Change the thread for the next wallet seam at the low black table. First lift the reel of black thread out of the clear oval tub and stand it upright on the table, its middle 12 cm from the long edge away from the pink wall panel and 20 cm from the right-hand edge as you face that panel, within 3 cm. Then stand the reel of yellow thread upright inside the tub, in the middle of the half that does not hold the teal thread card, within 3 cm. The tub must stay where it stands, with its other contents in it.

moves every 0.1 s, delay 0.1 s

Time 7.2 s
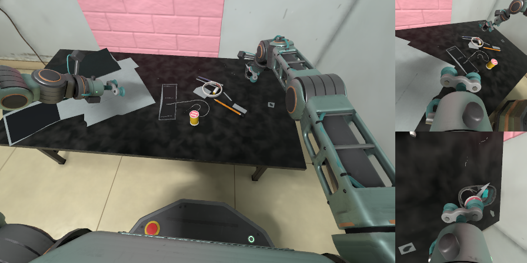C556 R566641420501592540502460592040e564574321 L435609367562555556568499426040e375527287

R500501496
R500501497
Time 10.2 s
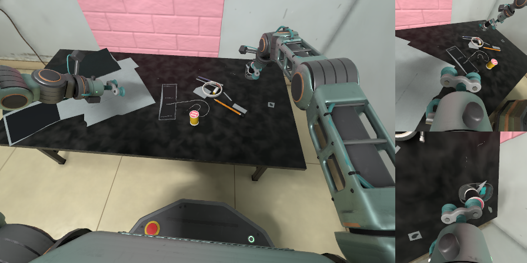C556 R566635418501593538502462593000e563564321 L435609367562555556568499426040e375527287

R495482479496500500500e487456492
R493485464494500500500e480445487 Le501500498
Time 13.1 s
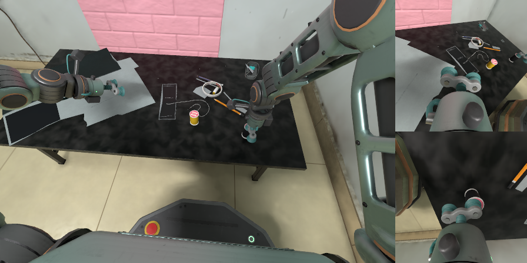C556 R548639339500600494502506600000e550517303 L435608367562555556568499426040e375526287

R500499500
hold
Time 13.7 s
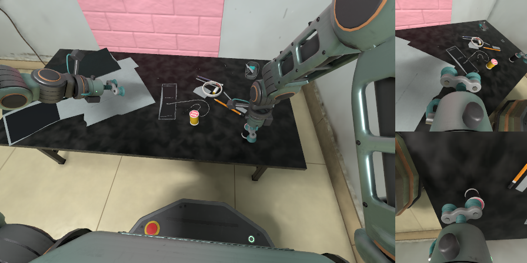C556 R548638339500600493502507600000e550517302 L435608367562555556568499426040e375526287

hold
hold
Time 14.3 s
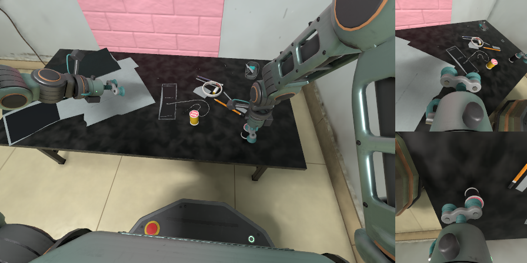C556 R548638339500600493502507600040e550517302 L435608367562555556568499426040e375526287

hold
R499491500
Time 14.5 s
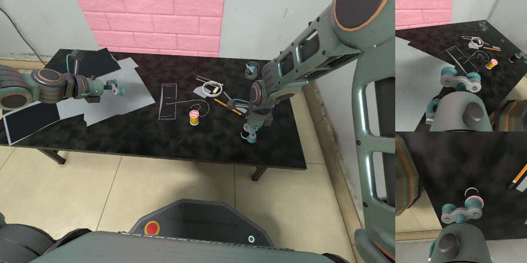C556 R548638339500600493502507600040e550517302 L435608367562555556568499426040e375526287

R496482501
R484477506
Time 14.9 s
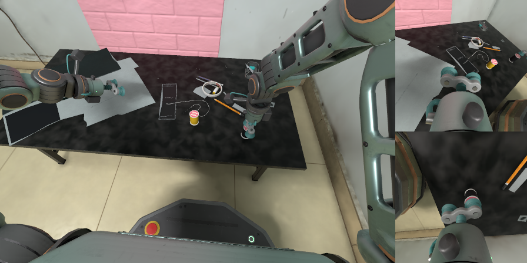C556 R542630341500600494502506600040e548513299 L435608367562555556568499426040e375526287

R450492518502500501500e491506503
R448498518502500501500e489513508
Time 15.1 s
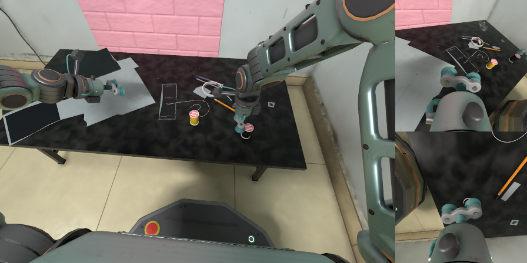C556 R534629344500600495502505600040e547513299 L435608367562555556568499426040e375526287

R448500518503500500500e488516510
R449502518503500500500e488520512
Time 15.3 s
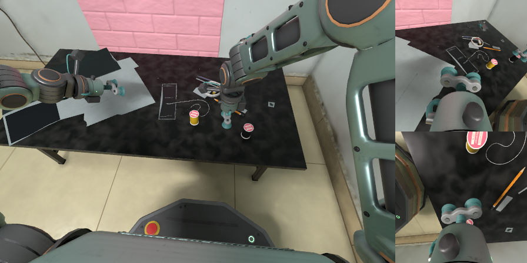C556 R523628348500600496502504600040e545515300 L435608367562555556568499426040e375526287

R451503517e486522512
R459506514502500501500e487522511
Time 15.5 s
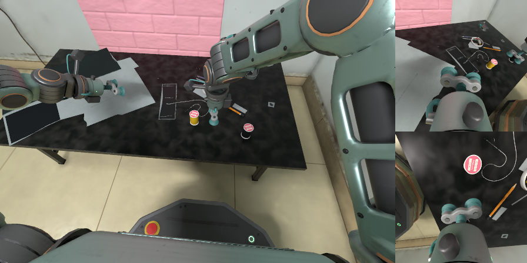C556 R513629352500600498502502600040e542519302 L435608367562555556568499426040e375526287

R468508511e488521509
R480511507e492518508
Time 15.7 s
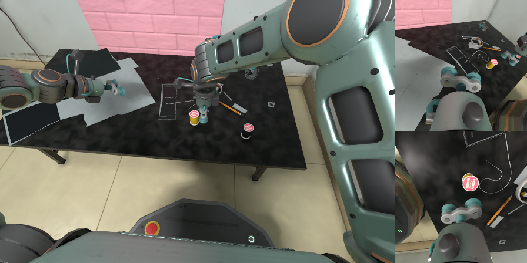C556 R505630355499600499502501600040e539524305 L435608367562555556568499426040e375526287

R490510504e496513506
R496506501e499507504
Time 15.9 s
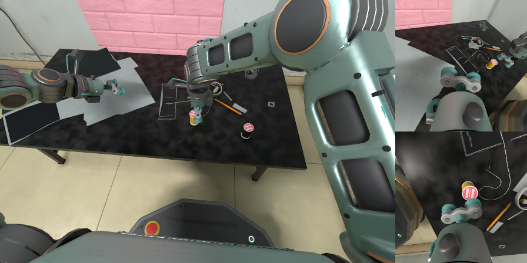C556 R501632356499600499502501600040e537528306 L435608367562555556568499426040e375526287

R499502500
R500500500
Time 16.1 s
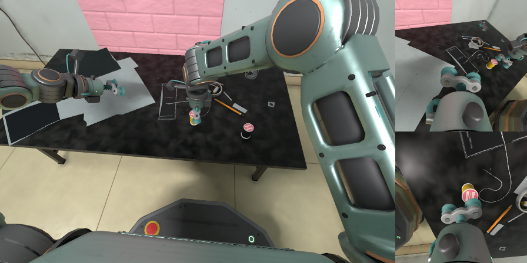C556 R501633356499600499502501600040e537530307 L435608367562555556568499426040e375526287

hold
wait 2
R500501500500500500460
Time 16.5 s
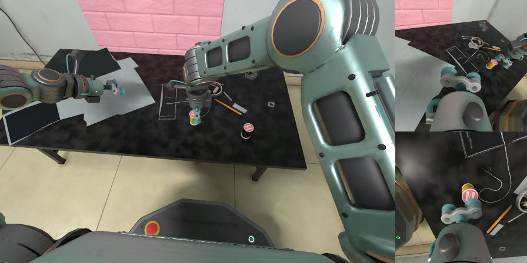C556 R501633356499600499502501600040e537530307 L435608367562555556568499426040e375526287

R498503500
R497504500500500499500e500505503
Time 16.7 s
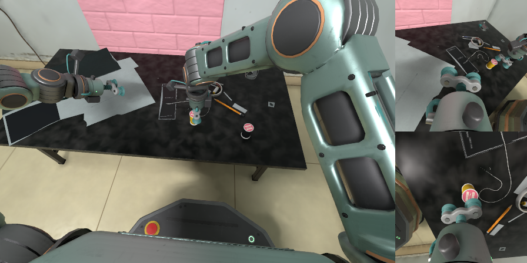C556 R501634356499600499502501600040e537530308 L435608367562555556568499426040e375526287

R496504499e500507504
R497505499e500506503
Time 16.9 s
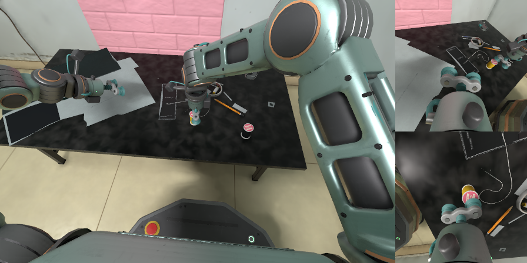C556 R500635356500600499502501600000e537531308 L435608367562555556568499426040e375527287

R497505499501500500500e499505502
R497505500e498504501
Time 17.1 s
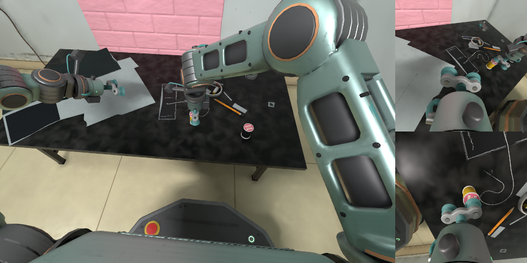C556 R499636356500600499502501600000e537533309 L435608367562555556568499426040e375526287

R498505500
R499505500
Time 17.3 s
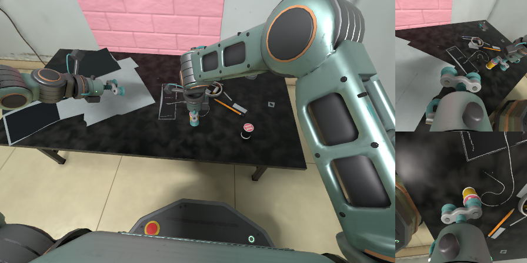C556 R499637356500600500502500600000e537533309 L435608367562555556568499426040e375526287

R500505500
R500506500
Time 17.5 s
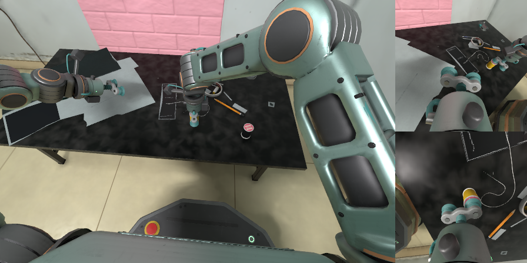C556 R498638356500600500502500600000e536534309 L435608367562555556568499426040e375526287

R500506500
R500500500
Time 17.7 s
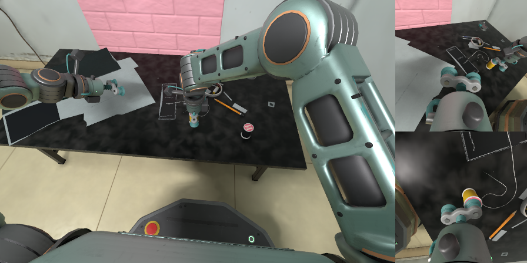C556 R498639356500600501502499600000e536535310 L435608367562555556568499426040e375526287

hold
hold
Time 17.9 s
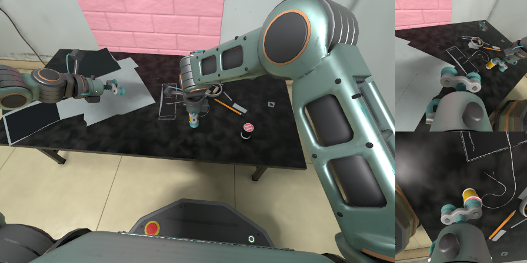C556 R498639356500600502502498600000e536535309 L435608367562555556568499426040e375526287

hold
hold
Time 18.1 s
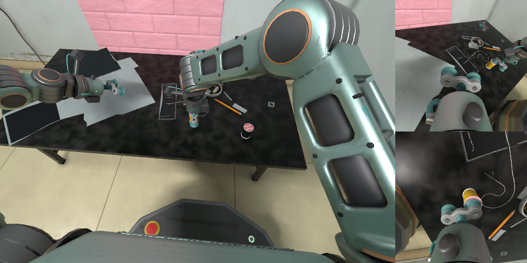C556 R498639356500600503502497600000e536534309 L435608367562555556568499426040e375526287

hold
R500498499
R500491499
R502483501
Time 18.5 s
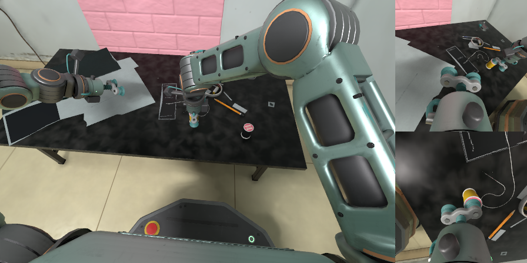C556 R498639356500600503502497600000e536534309 L435608367562555556568499426040e375526287

R510476509
R520473518496500500500
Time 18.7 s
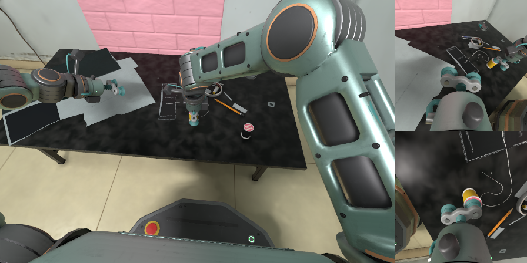C556 R498635356500600503502497600000e537532308 L435608367562555556568499426040e375526287

R530479527
R536488534498500500500
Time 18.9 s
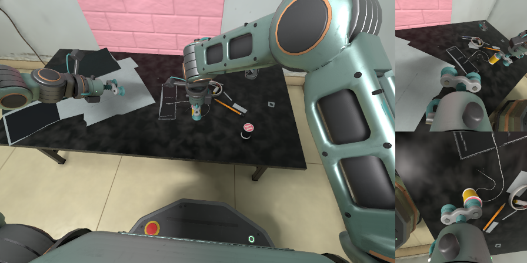C556 R504628361500600502502498600000e541529308 L435608367562555556568499426040e375526287

R539497537501500500500
R540500537503500500500
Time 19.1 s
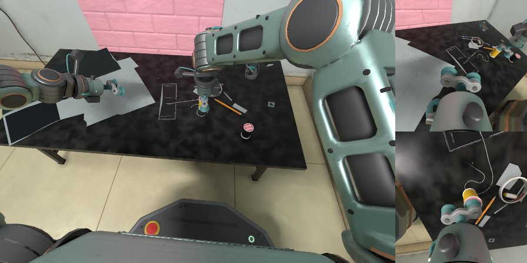C556 R509627367500600503502497600000e542530309 L435608367562555556568499426040e375526287

R540501537505500500500
R540501537506500499500
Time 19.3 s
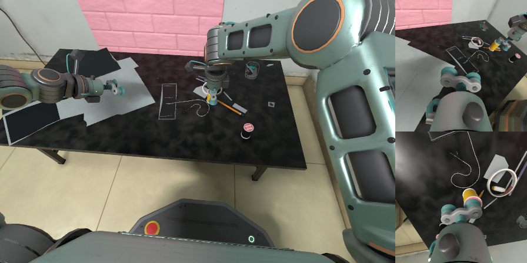C556 R518627374500600506502494600000e546531311 L435608367562555556568499426040e375526287

R541501538507500499500
R539501537508500500500
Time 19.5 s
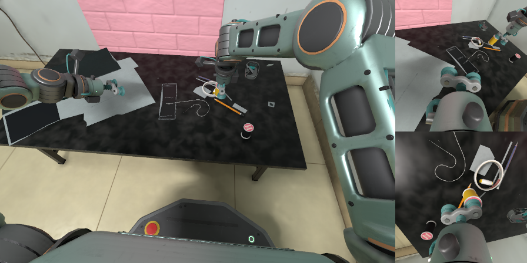C556 R526627382500599512502488599000e549533312 L435608367562555556568499426040e375526287

R540501537508500500500
R540501537508500500500
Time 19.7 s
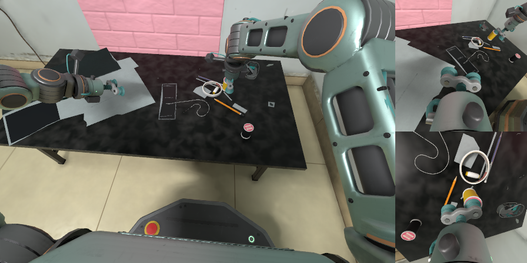C556 R534627390500598520502480598000e553536314 L435608367562555556568499426040e375526287

R540501537506500500500
R539500537505500500500
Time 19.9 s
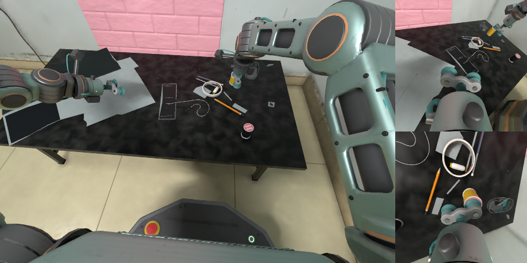C556 R543628398501596527502473596000e557539315 L435608367562555556568499426040e375526287

R537501535504500500500
R535502533503500500500
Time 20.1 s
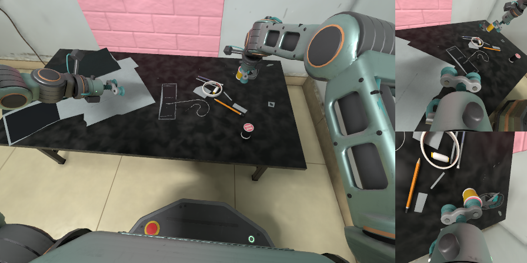C556 R551628406500595532502468595000e560544317 L435608367562555556568499426040e375526287

R531504528
R524506522
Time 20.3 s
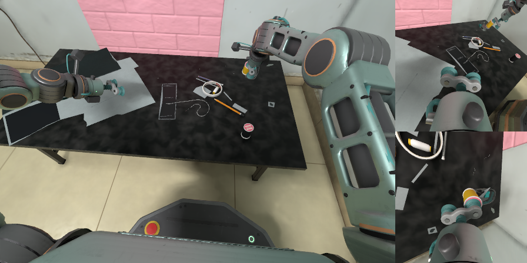C556 R559628413501593536502464593000e562551319 L435608367562555556568499426040e375526287

R515508513
R507508506
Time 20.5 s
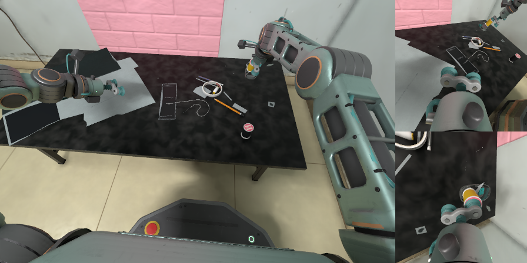C556 R564629418500593536502464593000e563561321 L435608367562555556568499426040e375526287

R503505500
R501502498
